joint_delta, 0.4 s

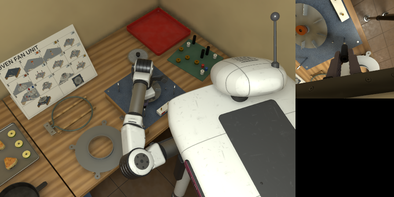R joints -111 104 66 134 63 96 55, 475 195 198, 0 0 -100, -99 -13 0, 17. Torso joints 642. Base. Camera -236 426 1311, 53 -18 -83, -32 -95 0

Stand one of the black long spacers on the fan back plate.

R501494507505509498497483 B500500500
